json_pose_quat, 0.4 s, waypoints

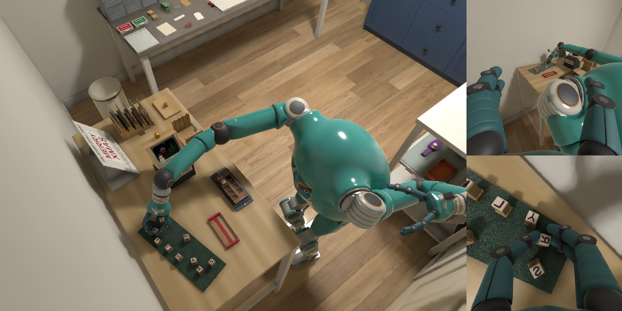R 761 -10 40, 41 39 -82, 86 -46 22, 12, tips 0 -15 145, 12 12 147, -12 16 147. L 0 302 311, 94 -32 -9, -32 -95 -2, 126, tips 0 75 145, 12 -74 147, -12 -74 147. Base. Camera 586 529 1245, -16 -53 -84, -94 33 -3
{"right": {"position": [0.761, -0.010, 0.040], "rotation": [0.054, -0.802, -0.517, -0.293], "gripper": 0.012, "thumb": [0.000, -0.015, 0.145], "index": [0.012, 0.012, 0.147], "middle": [-0.012, 0.016, 0.147]}, "left": {"position": [0.000, 0.302, 0.311], "rotation": [0.103, 0.727, -0.124, 0.667], "gripper": 0.126, "thumb": [0.000, 0.075, 0.145], "index": [0.012, -0.074, 0.147], "middle": [-0.012, -0.074, 0.147]}, "base": [0.000, 0.000, 0.000]}

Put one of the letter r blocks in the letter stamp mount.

{"right": {"position": [0.760, -0.010, 0.069], "rotation": [0.054, -0.805, -0.513, -0.293], "gripper": 0.000, "thumb": [0.000, -0.006, 0.142], "index": [0.012, 0.007, 0.144], "middle": [-0.012, 0.009, 0.144]}, "left": {"position": [0.000, 0.303, 0.311]}}
